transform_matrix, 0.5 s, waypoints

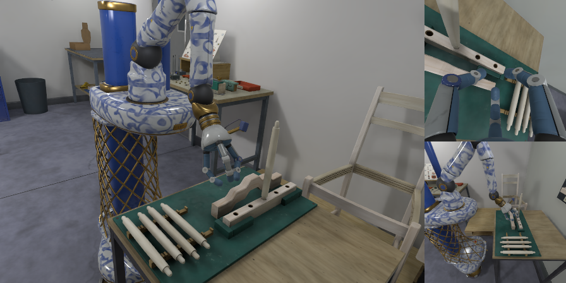R 553 -33 116, 67 -11 -74, -7 -99 9, 38, tips 0 -27 147, 23 13 147, -24 14 146. Base. Camera 991 -510 493, -67 63 -39, 66 75 7
matrix: 0.742 -0.069 0.666 0.553 0.007 -0.994 -0.111 -0.033 0.670 0.087 -0.737 0.116; gripper: 0.038; thumb: 0.000 -0.027 0.147; index: 0.023 0.013 0.147; middle: -0.024 0.014 0.146
base: 0.000 0.000 0.000

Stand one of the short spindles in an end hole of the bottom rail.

matrix: 0.992 -0.014 0.125 0.549 -0.009 -0.999 -0.034 -0.167 0.125 0.033 -0.992 0.069; gripper: 0.039; index: 0.023 0.014 0.147; middle: -0.023 0.014 0.146
